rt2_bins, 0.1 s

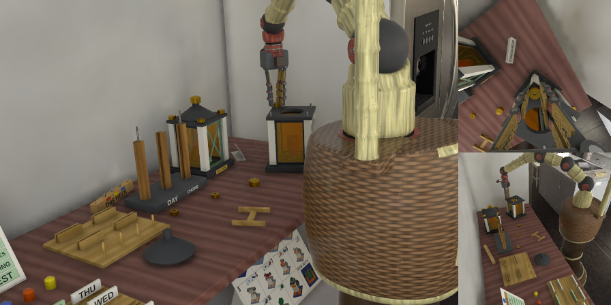R 641 -498 225, 0 0 -100, -46 -89 0, 25. Base. Camera -476 1175 697, 60 -74 -31, -79 -61 -7

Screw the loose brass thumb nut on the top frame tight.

0 128 128 128 128 128 128 178 128 128 128
